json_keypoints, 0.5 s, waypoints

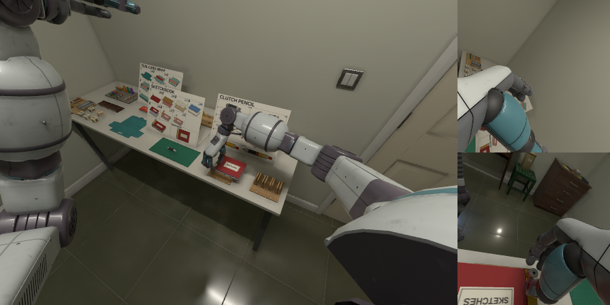R 653 -183 79, 1 1 -100, -27 96 0, 25, tips 20 36 153, 35 80 154, 9 83 154. L 716 18 692, 47 -83 -30, -86 -51 4, 119, tips 21 14 152, 30 -130 154, 6 -130 154. Base. Head -22 46. Camera 102 -31 749, 64 -26 -72, -38 -93 0
{"right": {"points": [651.6, -183.5, 199.3, 659.2, -204.5, 79.3, 646.9, -161.4, 79.3], "thumb": [20.3, 35.9, 152.6], "index": [34.8, 79.8, 153.8], "middle": [8.6, 82.5, 154.4]}, "left": {"points": [659.3, 116.9, 728.7, 656.3, -17.6, 695.1, 775.9, 53.0, 689.4], "thumb": [21.4, 13.5, 151.9], "index": [29.9, -129.6, 153.6], "middle": [5.8, -130.1, 154.5]}, "base": [0.0, 0.0, 0.000], "head": [-0.386, 0.803]}

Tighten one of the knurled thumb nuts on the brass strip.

{"right": {"points": [654.8, -181.1, 198.2, 670.9, -195.0, 78.2, 637.8, -167.5, 78.3], "thumb": [20.8, 36.2, 153.5], "index": [33.8, 80.0, 154.7], "middle": [8.8, 79.5, 154.4]}, "left": {"points": [660.0, 117.5, 728.0, 656.9, -17.0, 694.5, 776.5, 53.5, 688.7]}, "base": [0.0, -0.1, 0.000], "head": [-0.388, 0.803]}
